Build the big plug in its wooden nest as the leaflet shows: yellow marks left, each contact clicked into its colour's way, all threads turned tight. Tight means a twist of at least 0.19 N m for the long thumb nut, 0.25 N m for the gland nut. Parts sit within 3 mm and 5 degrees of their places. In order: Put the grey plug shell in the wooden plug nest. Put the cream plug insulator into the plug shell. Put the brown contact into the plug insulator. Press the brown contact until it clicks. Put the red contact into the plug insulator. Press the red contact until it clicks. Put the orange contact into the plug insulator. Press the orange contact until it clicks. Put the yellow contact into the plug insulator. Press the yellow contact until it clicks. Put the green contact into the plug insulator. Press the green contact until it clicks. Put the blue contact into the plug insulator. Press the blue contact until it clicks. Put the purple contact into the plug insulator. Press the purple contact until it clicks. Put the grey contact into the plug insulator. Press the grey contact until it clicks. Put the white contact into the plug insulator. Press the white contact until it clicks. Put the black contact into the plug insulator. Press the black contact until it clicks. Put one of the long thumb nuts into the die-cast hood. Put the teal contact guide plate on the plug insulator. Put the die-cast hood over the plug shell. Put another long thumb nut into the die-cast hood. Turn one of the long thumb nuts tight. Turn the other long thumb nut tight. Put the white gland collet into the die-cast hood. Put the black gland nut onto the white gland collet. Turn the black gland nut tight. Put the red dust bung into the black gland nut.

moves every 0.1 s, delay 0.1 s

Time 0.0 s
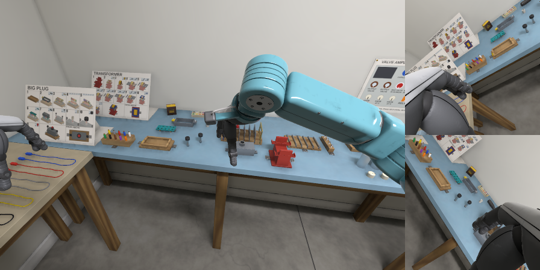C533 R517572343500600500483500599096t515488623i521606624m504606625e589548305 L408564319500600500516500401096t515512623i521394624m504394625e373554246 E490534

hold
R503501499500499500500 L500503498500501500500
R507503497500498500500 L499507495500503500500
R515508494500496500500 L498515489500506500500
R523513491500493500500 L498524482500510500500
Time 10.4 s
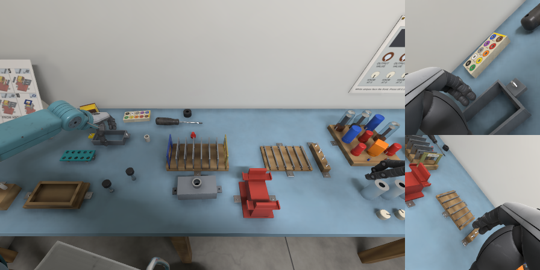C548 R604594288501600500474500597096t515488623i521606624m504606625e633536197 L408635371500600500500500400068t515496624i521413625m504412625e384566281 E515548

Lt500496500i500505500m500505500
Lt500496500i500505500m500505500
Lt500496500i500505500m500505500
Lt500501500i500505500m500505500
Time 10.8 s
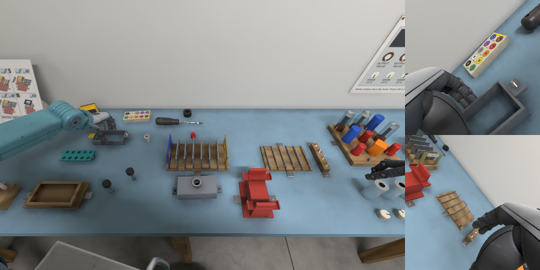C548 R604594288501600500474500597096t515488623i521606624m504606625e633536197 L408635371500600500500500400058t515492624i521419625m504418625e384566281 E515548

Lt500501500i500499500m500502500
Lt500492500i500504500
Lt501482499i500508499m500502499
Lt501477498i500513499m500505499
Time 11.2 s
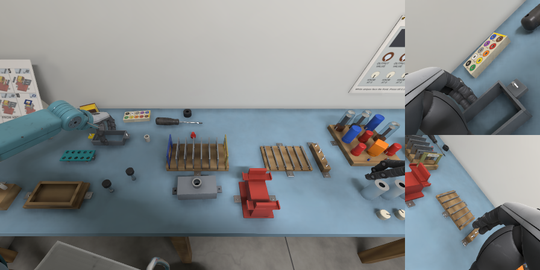C548 R604594288501600500474500597096t515488623i521606624m504606625e633536197 L408635371500600500500500400057t515492625i521420625m504420625e384566281 E515548

L500499500m500506499
L500493500t501479498i499515498m500508499
L500485500t501479497
L500472500
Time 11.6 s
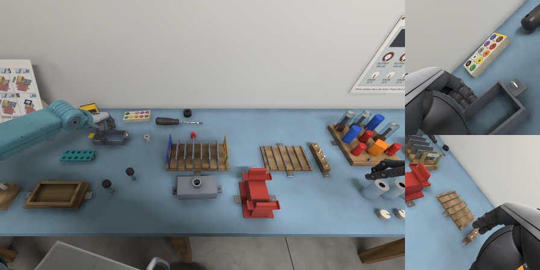C548 R604594287501600500474500597096t515488623i521606624m504606625e633536197 L408633371500600500500500400054t515490625i521421626m504420625e383564281 E515548

L500461500
L499451498
L498448493
L492457479
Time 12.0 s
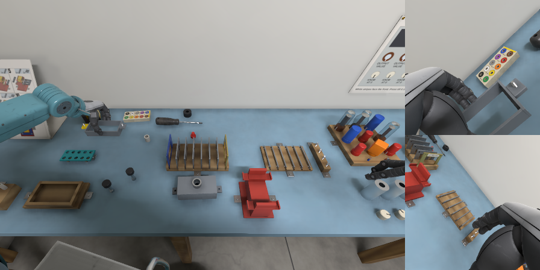C548 R604594287501600500474500597096t515488623i521606624m504606625e633536197 L408616370500600500500500400054t515490624i521421626m504420626e379555279 E515548

L486471465
L482485454
L481495449e488437467
L481500448
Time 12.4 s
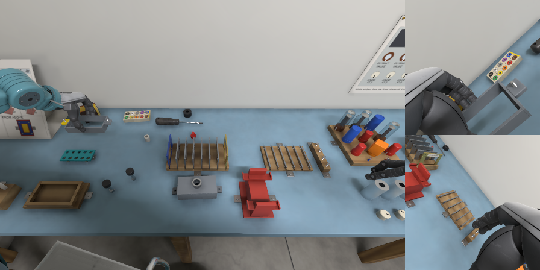C548 R604594288501600500474500597096t515488623i521606624m504606625e633536197 L402605355500600501500501400054t515490624i521421626m504420626e371531266 E515548

L481501448
L480501447499500500500
L480500447
L481501448
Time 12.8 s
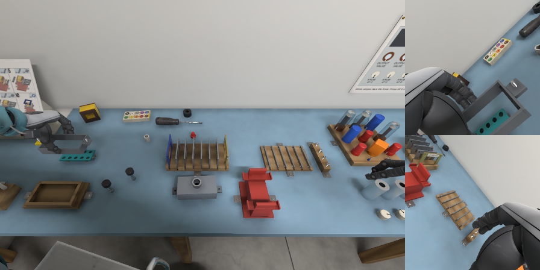C548 R604594287500600500474500597096t515488623i521606624m504606625e633536197 L393605333500600501500501400054t515490624i521421626m504420626e372512252 E515548

L483504451
L486512462
L490520473
L494525485
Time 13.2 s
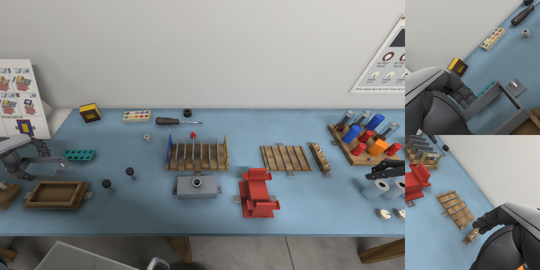C548 R604594288500600500474500597096t515488623i521606624m504606625e633536197 L387608314500600501500501400054t515490624i521421626m504420626e372511239 E515548

L497528493
L499529497
L500528499
L500523500
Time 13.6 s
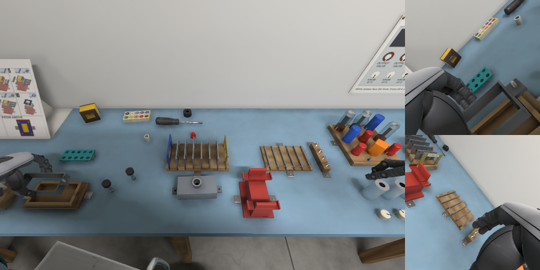C548 R604594287500600500474500597096t515488623i521606624m504606625e633536197 L385620311500600500500500400054t515490624i521421626m504420626e369523238 E515548

L500517500
L500509500
hold
hold
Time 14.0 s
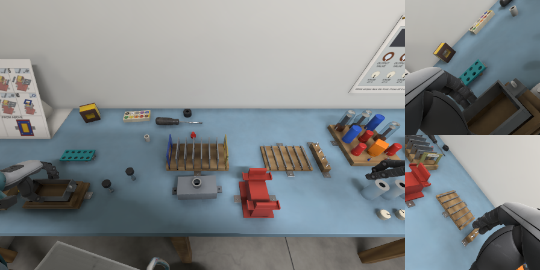C548 R604594287501600500474500597096t515488623i521606624m504606625e633536197 L385627311500600500500500400054t515490624i521421626m504420626e368527239 E515548

hold
L500499499502500501500
L500499498507500503500
L501501499508500503500
L501503499
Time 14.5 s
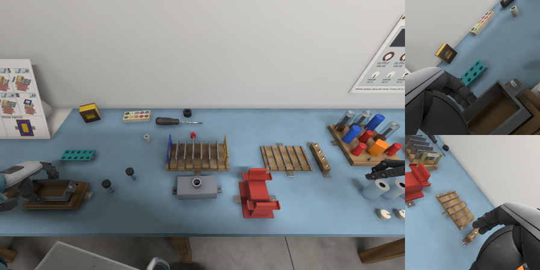C548 R604594287500600500474500597096t515488623i521606624m504606625e633536197 L385627311497600506500506400054t515490624i521421626m504420626e368531233 E515548

L500504500501500500500
L500503500
L501500499
L501499498
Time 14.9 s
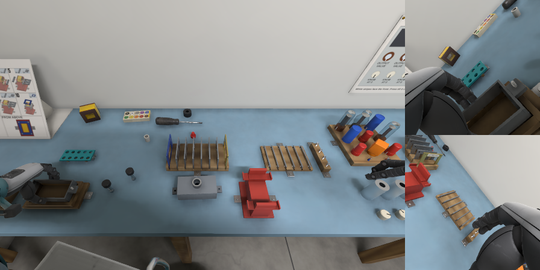C548 R604594287501600500474500597096t515488623i521606624m504606625e633536196 L386628311497600508500508400054t515490624i521421626m504420626e368533233 E515548

L501500499499500500500
L500502500497500499500
L499503501495500498500
L499504501495500497500
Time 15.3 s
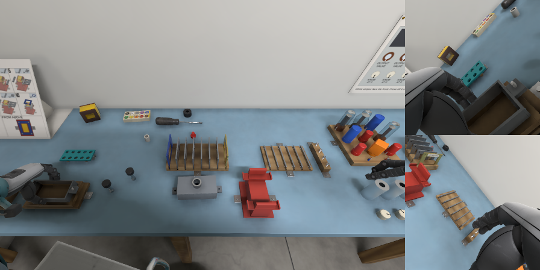C548 R604594287501600500474500597096t515488623i521606624m504606625e633536197 L386628311498600506500506400054t515490624i521421626m504420626e368531236 E515548

L500504501497500498500
L499503501498500499500
L499503501
L500503501
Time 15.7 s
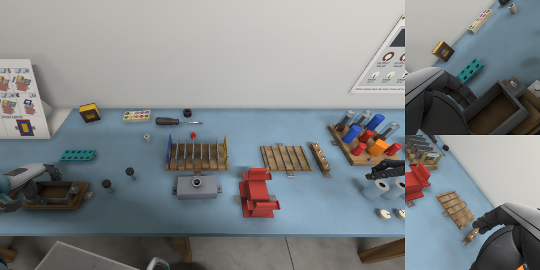C548 R604594287501600500474500597096t515488623i521606624m504606625e633536197 L386630311500600501500501400054t515490624i521421626m504420626e368530239 E515548

L500503500
L500504500
L500504500
hold
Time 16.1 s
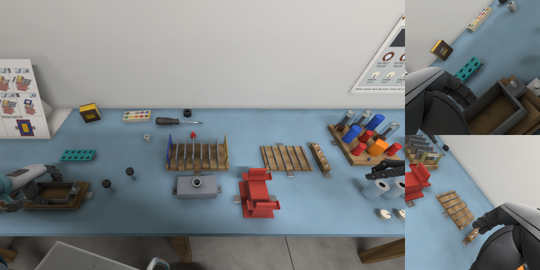C548 R604594287501600500474500597096t515488623i521606624m504606625e633536197 L386632311500600501500501400054t515490624i521421626m504420626e368532240 E515548

hold
Lt501484499i500511499m500506499
Lt500495500i500504500m500502500
Lt500501500i500499500m500499500
Lt500501500i500499500
Lt500501500i500498500m500498500
Lt500502500i500498500m500497500
